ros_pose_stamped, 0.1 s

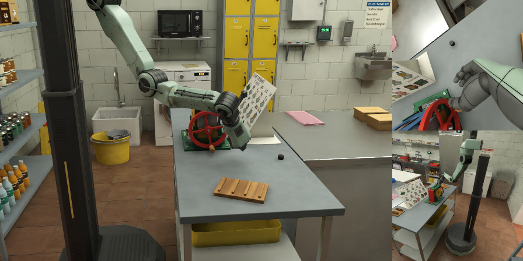R 583 -213 958, -10 90 -43, 59 -29 -76, 44, tips 19 24 149, 31 88 150, 8 88 150, -13 48 80. Base. Camera 285 -1545 1460, 10 94 -33, 99 -11 0
pose: {position: {x: 0.5831, y: -0.2128, z: 0.9575}, orientation: {x: -0.795, y: -0.287, z: -0.123, w: 0.520}}
gripper: {position: 0.0444}
thumb: {thumb_x: 0.0193, thumb_y: 0.0244, thumb_z: 0.1487}
index: {index_x: 0.0308, index_y: 0.0882, index_z: 0.1503}
middle: {middle_x: 0.0078, middle_y: 0.0877, middle_z: 0.1498}
ring: {ring_x: -0.0134, ring_y: 0.0480, ring_z: 0.0800}
base: {forward: 0.0000, left: 0.0000, turn_left: 0.000}

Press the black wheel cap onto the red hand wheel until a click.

pose: {position: {x: 0.6064, y: -0.2178, z: 0.9540}, orientation: {x: -0.821, y: -0.331, z: -0.108, w: 0.452}}
thumb: {thumb_x: 0.0192, thumb_y: 0.0246, thumb_z: 0.1487}
index: {index_x: 0.0308, index_y: 0.0882, index_z: 0.1504}
ring: {ring_x: -0.0134, ring_y: 0.0480, ring_z: 0.0801}
